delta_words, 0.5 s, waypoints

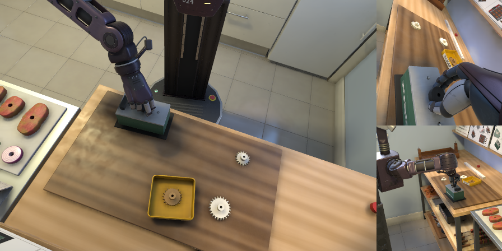R -74 567 366, -1 100 1, 52 1 -85, 23, tips 12 22 104, 20 56 105, 6 59 105, -8 34 52, -17 34 47. Base. Camera 665, 8 88 47, 100 -9 0

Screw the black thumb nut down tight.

R left 1 down 1 near 2 cw 57 close 15t503517495i499490497m499492498r500500496l500500497 B500500500
